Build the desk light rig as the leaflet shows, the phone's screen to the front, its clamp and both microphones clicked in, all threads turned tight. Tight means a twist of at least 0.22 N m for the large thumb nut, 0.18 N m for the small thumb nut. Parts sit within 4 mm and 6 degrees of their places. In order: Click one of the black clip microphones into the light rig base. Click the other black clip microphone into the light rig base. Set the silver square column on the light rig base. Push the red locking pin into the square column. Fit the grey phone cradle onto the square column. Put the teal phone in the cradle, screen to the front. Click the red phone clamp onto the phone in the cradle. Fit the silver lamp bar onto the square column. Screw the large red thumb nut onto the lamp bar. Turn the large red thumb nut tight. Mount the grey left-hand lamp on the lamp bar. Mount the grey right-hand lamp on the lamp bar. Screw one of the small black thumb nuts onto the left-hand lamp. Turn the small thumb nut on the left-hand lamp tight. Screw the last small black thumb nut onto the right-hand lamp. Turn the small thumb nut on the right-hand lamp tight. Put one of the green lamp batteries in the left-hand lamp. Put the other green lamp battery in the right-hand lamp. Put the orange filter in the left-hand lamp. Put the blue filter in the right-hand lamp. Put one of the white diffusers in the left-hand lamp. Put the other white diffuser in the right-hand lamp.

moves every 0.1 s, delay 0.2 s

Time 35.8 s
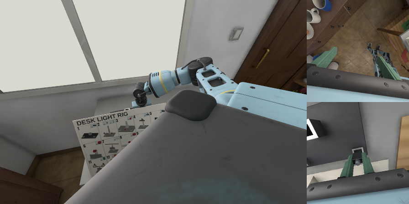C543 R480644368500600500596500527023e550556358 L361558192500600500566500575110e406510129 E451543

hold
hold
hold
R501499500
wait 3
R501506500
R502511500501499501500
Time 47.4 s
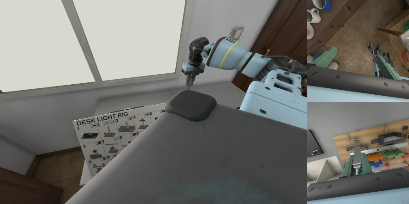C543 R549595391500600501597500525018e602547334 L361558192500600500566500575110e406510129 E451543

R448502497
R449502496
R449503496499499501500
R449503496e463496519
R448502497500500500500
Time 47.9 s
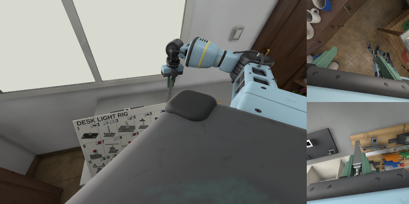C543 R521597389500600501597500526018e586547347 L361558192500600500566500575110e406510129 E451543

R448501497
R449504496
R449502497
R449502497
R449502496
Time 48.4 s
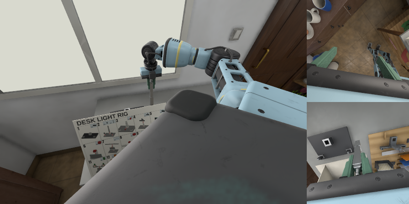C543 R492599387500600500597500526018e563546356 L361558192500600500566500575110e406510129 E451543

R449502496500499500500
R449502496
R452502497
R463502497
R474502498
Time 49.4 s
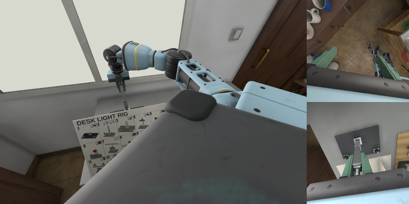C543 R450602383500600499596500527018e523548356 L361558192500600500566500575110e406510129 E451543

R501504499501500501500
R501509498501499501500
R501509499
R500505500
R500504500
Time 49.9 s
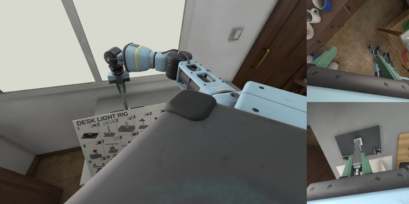C543 R451605383499600500596501527018e524549356 L361558192500600500566500575110e406510129 E451543

R500503500
R500503500
hold
hold
hold
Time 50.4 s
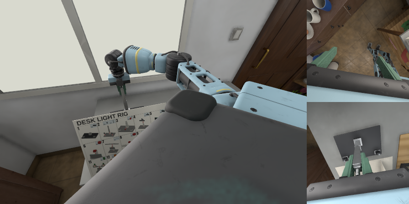C543 R451607383500600500596500528018e524550356 L361558192500600500566500575110e406510129 E451543

hold
R500508500e500500500
R500516500
R500517500
R500513500
R500510500
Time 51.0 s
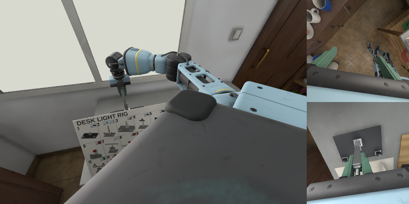C543 R451611383499600500596501528018e524551356 L361558192500600500566500575110e406510129 E451543

R500507500
R500503500
hold
hold
R500501500500500500512
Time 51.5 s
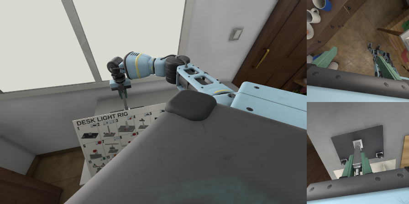C543 R451616383499600500596501528018e523553356 L361558192500600500566500575110e406510129 E451543

hold
hold
hold
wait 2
R500485500
R500470500
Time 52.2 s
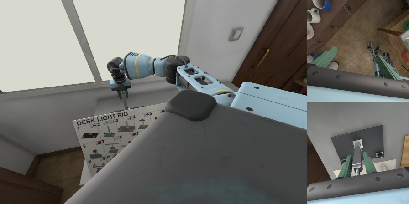C543 R451616383499600500596501528030e523553356 L361558192500600500566500575110e406510129 E451543

R500463500
R500466500
R499472500
R499481500
R500488500
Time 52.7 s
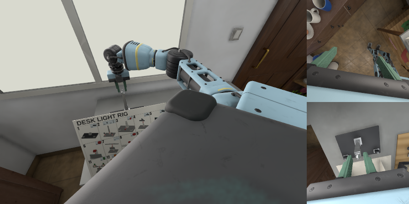C543 R451600383499600500596501528030e524547356 L361558192500600500566500575110e405510129 E451543

R500491500
hold
hold
R500500500
hold
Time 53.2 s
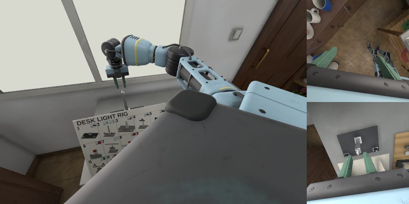C543 R451595383499600500596501528030e524544356 L361558192500600500566500575110e406510129 E451543

B499499499
B494497493
B483493483
B471487470
B460483459
B452480451
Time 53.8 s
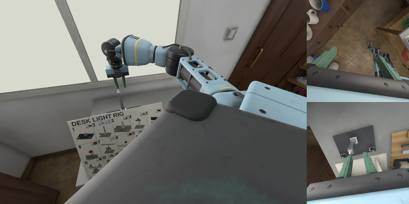C543 R451595383500600500596500528030e522544356 L361559192500600500566500575110e407510128 E451543

B446478445
B443477442
B443477442
B447479445
B452481451
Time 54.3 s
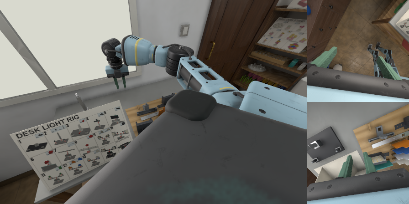C543 R451595383499600500596501528030e517544357 L361558192500600499566500575110e404510128 E451543

B460484459
B470487468
B481491479
hold
hold
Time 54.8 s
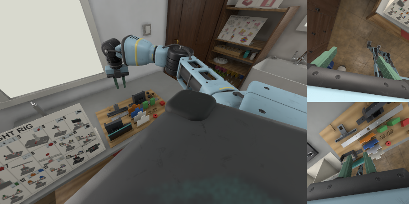C543 R450595383499600500596501528030e520544357 L361558192499600500566501575110e404510129 E451543

hold
hold
hold
hold
hold
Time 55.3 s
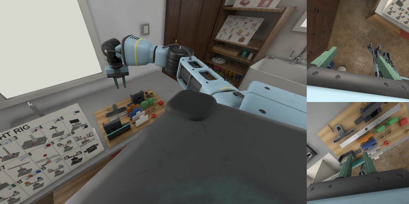C543 R451595383500600500596500528030e524544356 L361559192500600500566500575110e406510129 E451543

hold
hold
hold
R510504500496506500510
R518509499491513500500
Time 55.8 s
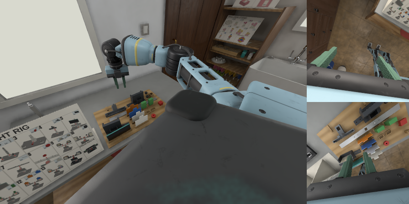C543 R451595383499600500596500528030e524544356 L361558192500600500566500575110e406510129 E451543

R521512500489515500500
R521511500490515500500
R521510499490515500500
R521510499489515500500
R520510500490515501500
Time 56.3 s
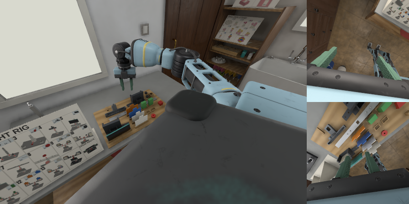C543 R460600383498599484600503504040e530547357 L361558192500600500566500575110e406510129 E451543

R520511500490515501500
R520510499490514502500
R520510500490514502500
R520510500490515503500
R519510500490515504500
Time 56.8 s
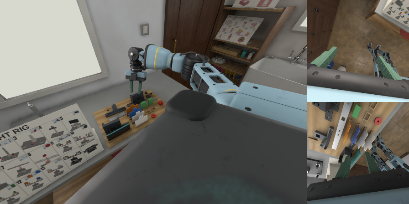C543 R471605383488594467597503475040e541552358 L361558192500600500566500575110e406510129 E451543

R518509501491515505500
R518509501491514505500
R519509501491514505500
R518510501491515506500
R518510501492515506500
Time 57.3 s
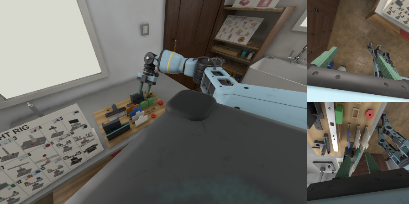C543 R482611383470585456586503448040e555556357 L361558192500600500566500575110e406510129 E451543

R518509502492515506500
R518509503493515507500
R518509502493514508500
R519509502494514508500
R519509503494515508500
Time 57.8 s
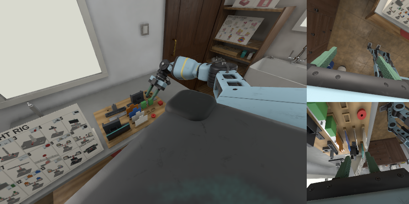C543 R492616384448573456567503426040e570558353 L361558192500600500566500575110e406510129 E451543

R518508504495515509500
R518508504495515510500
R519509504495514510500
R519509504496514509500
R519508505497515509500
